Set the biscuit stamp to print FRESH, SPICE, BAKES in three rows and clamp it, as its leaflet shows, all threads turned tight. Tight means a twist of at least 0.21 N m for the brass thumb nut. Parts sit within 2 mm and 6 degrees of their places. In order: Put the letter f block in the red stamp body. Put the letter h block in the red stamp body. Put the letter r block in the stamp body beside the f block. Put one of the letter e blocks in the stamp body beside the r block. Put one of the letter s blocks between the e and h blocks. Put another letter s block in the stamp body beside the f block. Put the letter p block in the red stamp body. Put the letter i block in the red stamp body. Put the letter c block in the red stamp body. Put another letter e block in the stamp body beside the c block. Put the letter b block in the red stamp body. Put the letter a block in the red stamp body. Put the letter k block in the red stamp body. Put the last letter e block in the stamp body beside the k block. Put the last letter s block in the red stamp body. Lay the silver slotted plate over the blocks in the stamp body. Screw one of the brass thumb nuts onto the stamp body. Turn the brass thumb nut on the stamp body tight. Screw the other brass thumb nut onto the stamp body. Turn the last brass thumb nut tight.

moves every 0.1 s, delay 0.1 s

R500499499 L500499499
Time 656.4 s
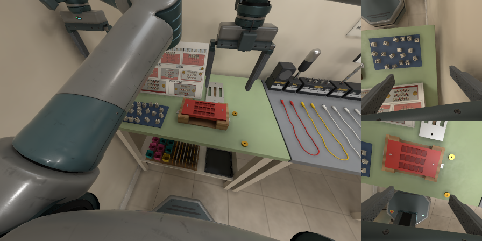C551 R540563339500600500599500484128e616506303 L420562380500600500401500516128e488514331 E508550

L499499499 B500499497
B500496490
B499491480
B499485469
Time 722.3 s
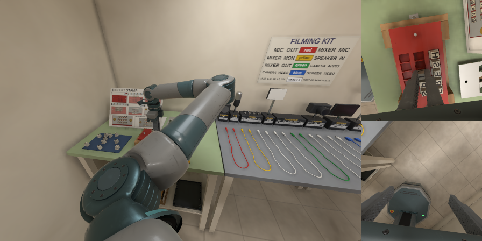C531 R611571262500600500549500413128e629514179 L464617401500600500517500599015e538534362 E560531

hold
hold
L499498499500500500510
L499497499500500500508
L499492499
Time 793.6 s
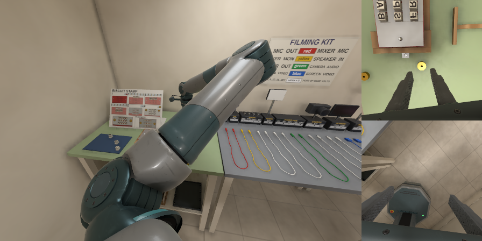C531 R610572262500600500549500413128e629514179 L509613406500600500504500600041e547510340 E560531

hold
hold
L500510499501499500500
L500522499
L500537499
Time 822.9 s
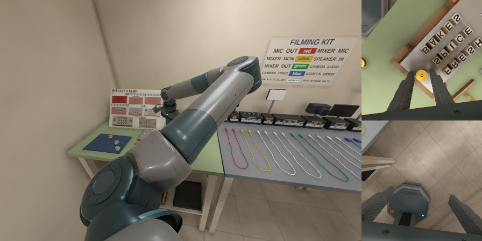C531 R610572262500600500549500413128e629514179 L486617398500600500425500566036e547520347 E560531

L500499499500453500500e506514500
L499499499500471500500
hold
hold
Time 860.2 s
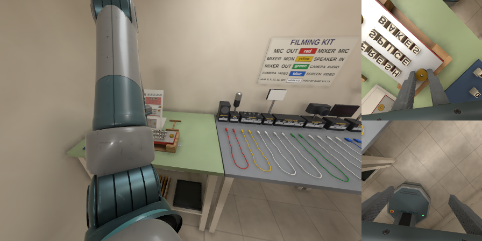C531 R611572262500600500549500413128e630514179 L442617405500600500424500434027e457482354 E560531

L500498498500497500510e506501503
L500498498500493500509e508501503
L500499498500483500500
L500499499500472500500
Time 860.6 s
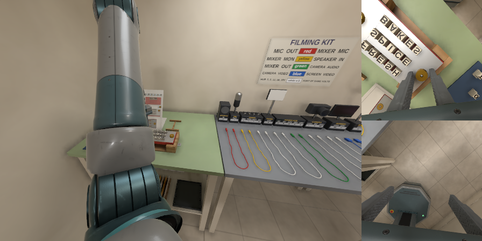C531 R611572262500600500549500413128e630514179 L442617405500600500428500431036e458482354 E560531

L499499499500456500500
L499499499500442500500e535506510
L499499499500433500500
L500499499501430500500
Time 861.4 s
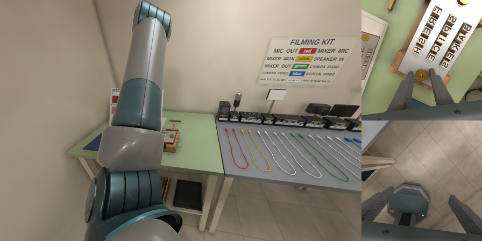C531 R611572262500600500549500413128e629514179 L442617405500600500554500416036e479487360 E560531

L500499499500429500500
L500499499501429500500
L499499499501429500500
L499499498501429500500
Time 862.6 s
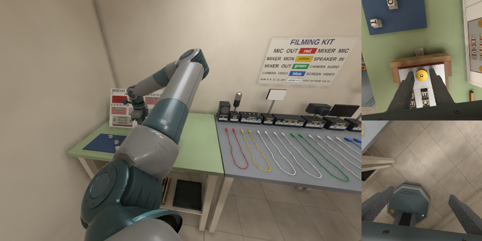C531 R611572262500600500549500413128e629514179 L442617405500600500494500600036e512517371 E560531

L500499499500440500500
L499499499500452500500
L499498499500471500500
hold
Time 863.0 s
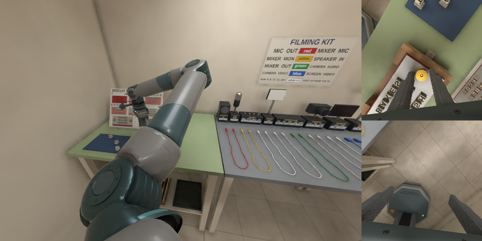C531 R611572262500600500549500413128e629514179 L442617405500600500440500580036e515523372 E560531

hold
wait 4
L499500498
hold
hold
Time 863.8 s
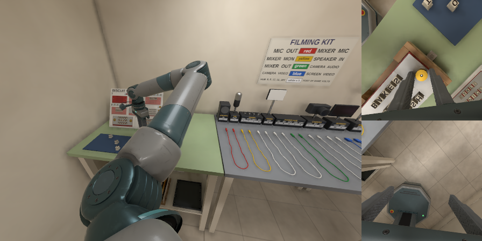C531 R611572262500600500549500413128e629514179 L442617405500600500435500576036e516524372 E560531

L500499499
hold
hold
L500499499501502500464
L500499499501507500500
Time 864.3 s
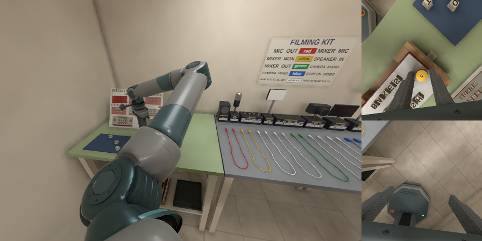C531 R611572262500600500549500413128e629514179 L442617405500600500435500576035e516524372 E560531

L500499499500517500500e498492498
L500499499500528500500
L500499499500542500500
L500499498500554500500
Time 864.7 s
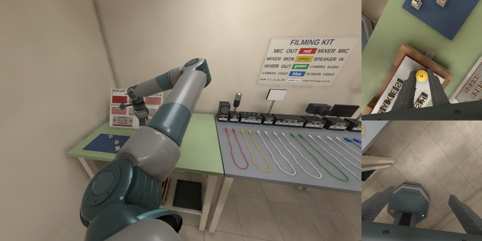C531 R611572262500600500549500413128e629514179 L442617405500600500459500591027e514520372 E560531

L500499498500561500500
L500499498500564500500
L500499498500565499500e485476494
L500499499500566499500
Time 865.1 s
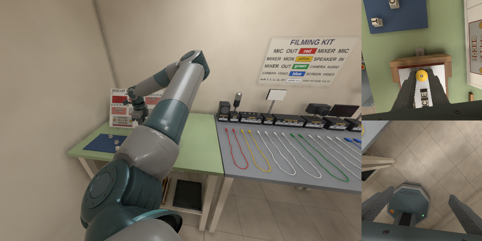C531 R611572262500600500549500413128e629514179 L442617405499600500522500598027e512515370 E560531

L500499499500566499500
L500499499500565500500
L500499499500565500500e477474492
L500499499500565500500
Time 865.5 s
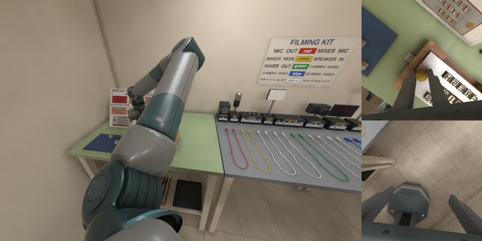C531 R611572262500600500549500413128e629514179 L442617405500600500589500546027e503504368 E560531

L500499499500565500500
L499499498500565500500
L500499498500565500500
L500499498500566500500
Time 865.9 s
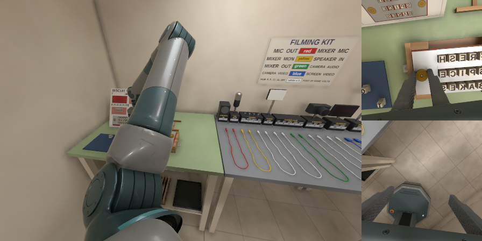C531 R611572262500600500549500413128e629514179 L442617405500600500598500480027e496497365 E560531

L500499498500566499500
L500499499500564499500
L500498499500557499500
L500499499500548499500
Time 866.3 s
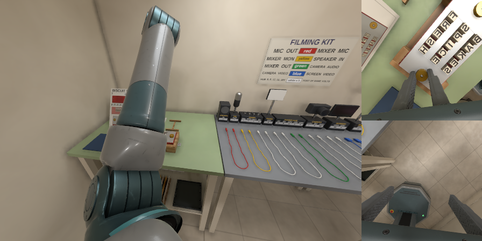C531 R611572262500600500549500413128e629514179 L442617405499600500557500418027e484490362 E560531

L500498499500539499500
L500498499500531499500
L500498499500523500500
L500498499500516500500
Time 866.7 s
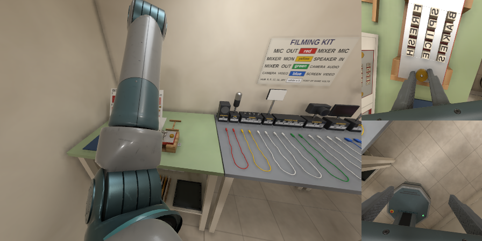C531 R611572262500600500549500413128e630514179 L442617405500600500511500401027e474485359 E560531

L500498499500510500500
hold
hold
hold
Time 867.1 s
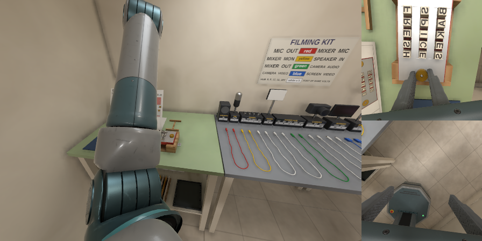C531 R611572262500600500549500413128e630514179 L442617405500600500503500400027e473485358 E560531

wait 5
L500498498500505500500
L500498498499511500500
L500498498499515500500
L500498498500517500500
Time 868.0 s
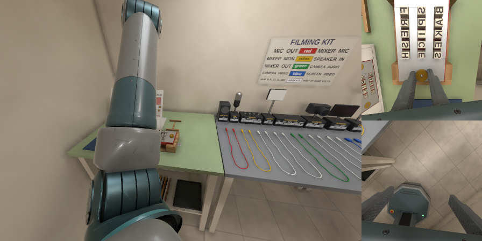C531 R611572262500600500549500413128e630514179 L442617405500600500493500400027e472485358 E560531

L500498498500517500500
L500498498500516500500
L500498498500511500500
L499498499
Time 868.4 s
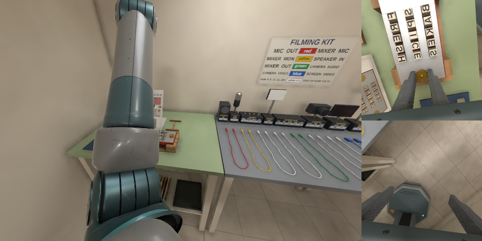C531 R611572262500600500549500413128e630514179 L443617405500600500477500403027e469484357 E560531

L499498499500502500500
hold
hold
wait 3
L498498499
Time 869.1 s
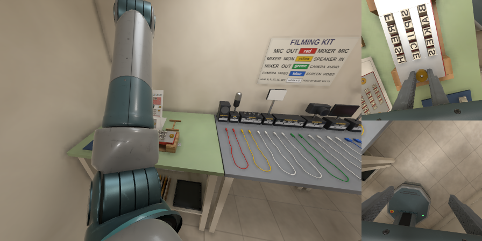C531 R611572262500600500549500413128e629514179 L442617405500600500474500403026e468484357 E560531

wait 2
L499498499500500500500
L499498499500499500510
L498498499500496500500
L499498499500488500500
L499499498500478500500
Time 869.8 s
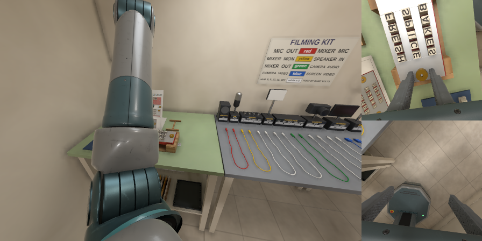C531 R611572262500600500549500413128e630514179 L442617405500600500476500403036e468484357 E560531

L500499498500465500500
L500499498500450500500
L500498499500440500500e540515512
L500499499500434500500
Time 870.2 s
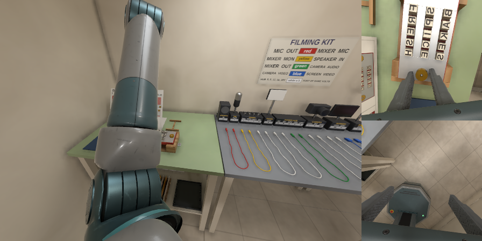C531 R611572262500600500549500413128e630514179 L442617405500600500530500405036e477487360 E560531

L500499499500433500500
L500499499500433500500
L499499499501433500500
L499499499501433500500
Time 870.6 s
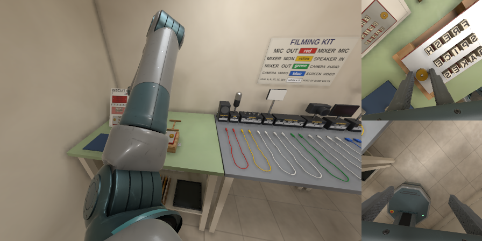C531 R611572262500600500549500413128e629514179 L442617405500600499589500455036e491494364 E560531

L500499499501438500500
L500499499500447500500
L500498499500462500500
L499498499500479500500
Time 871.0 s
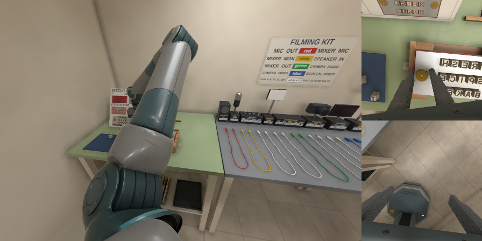C531 R611572262500600500549500413128e629514179 L442617405500600500598500519036e500501367 E560531

hold
L499499498
hold
hold
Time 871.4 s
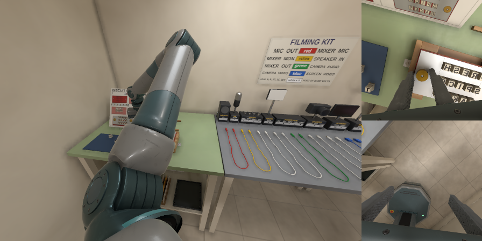C531 R611572262500600500549500413128e629514179 L442617405500600500597500526036e501502367 E560531

hold
hold
L500499499
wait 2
L501499499500510500464
L501499498500519500500
L500499498500527500500
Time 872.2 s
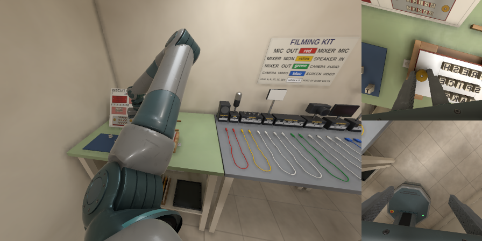C531 R611572262500600500549500413128e629514179 L442617405500600500598500521027e501502367 E560531

L499499499500496500500
L499499499
hold
hold
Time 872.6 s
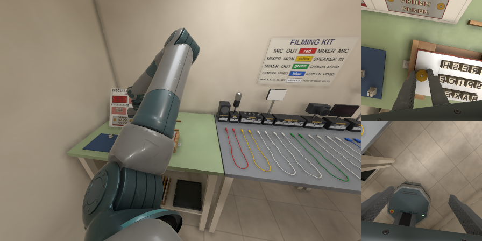C531 R611572262500600500549500413128e629514179 L442617405500600500598500519026e500501367 E560531

hold
L500499499501503500500
L500499500501506500500
L500499499501507500500
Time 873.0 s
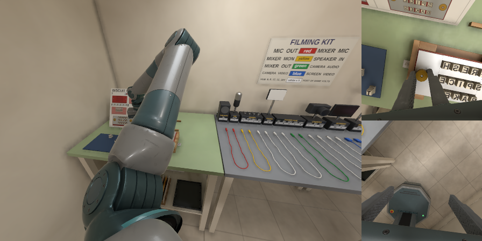C531 R611572262500600500549500413128e629514179 L442617405500600500598500519026e500502367 E560531

hold
hold
hold
L500499499500508500500
L500499499500514500500
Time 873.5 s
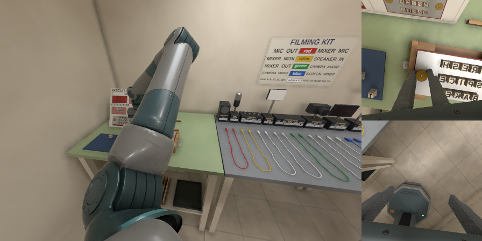C531 R611572262500600500549500413128e629514179 L442617405500600500599500514026e500500366 E560531

L499499499500513500500
L499499499500508500500
hold
hold
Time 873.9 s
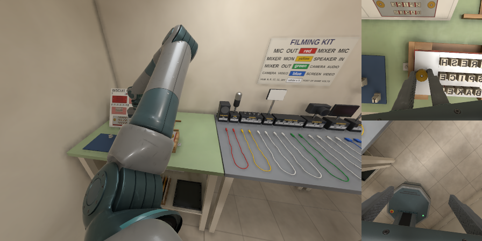C531 R611572262500600500549500413128e629514179 L442617405500600500600500503026e498499366 E560531

hold
L500499499500501500524
hold
L500498499
hold
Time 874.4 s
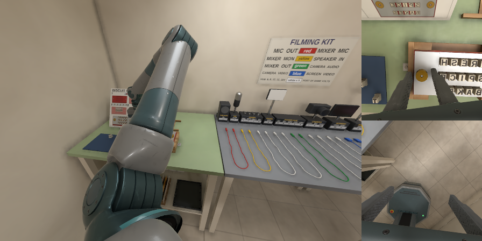C531 R611572262500600500549500413128e629514179 L442617405500600500600500502050e498499366 E560531

hold
hold
L499496499
L499491499
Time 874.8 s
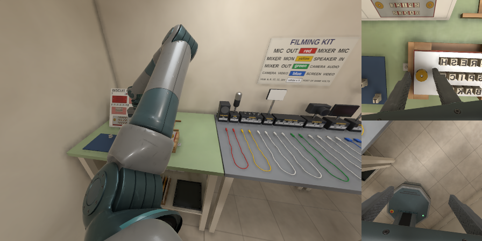C531 R611572262500600500549500413128e629514179 L442617405500600500600500501050e498499366 E560531

L500481498
L500470497
L502460490
L504454481
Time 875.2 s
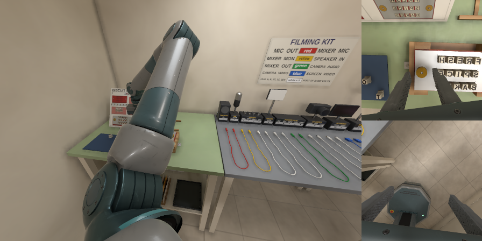C531 R611572262500600500549500413128e629514179 L442610405500600500600500501050e500497364 E560531

L507453469
L510454460
L510462460
L508472468
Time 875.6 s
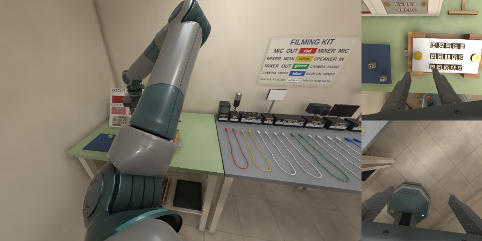C531 R611572262500600500549500413128e629514179 L445593393500600501600500502050e507485351 E560531

L505484479
hold
hold
hold
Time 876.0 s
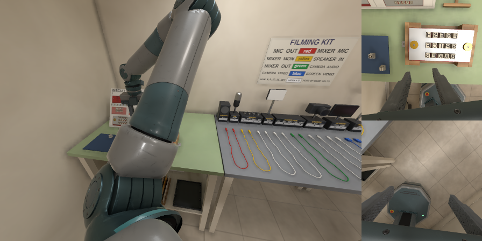C531 R611572262500600500549500413128e629514180 L446589388500600500600500501050e509483347 E560531

hold
hold
hold
hold
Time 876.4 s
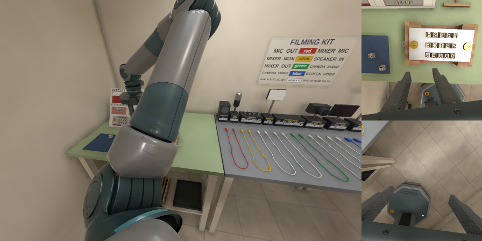C531 R611572262500600500549500413128e629514179 L446590388500600500600500501050e509483347 E560531

hold
hold
hold
hold
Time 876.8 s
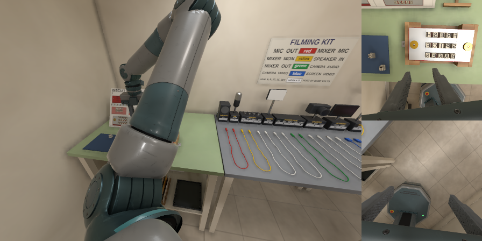C531 R611572262500600500549500413128e629514179 L446590388500600500600500501050e509483347 E560531

done
